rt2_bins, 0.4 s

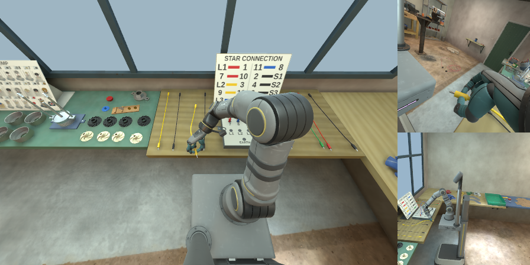R 261 175 101, -43 0 -90, -29 95 14, 2, tips 14 28 90, 15 46 92, 5 38 52. Base. Head 0 57. Camera 9 159 665, 54 0 -84, 0 -100 0

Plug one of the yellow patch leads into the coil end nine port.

0 114 86 166 168 81 134 255 129 131 126 128 126 126 128 128 128 128 128 128 128 128
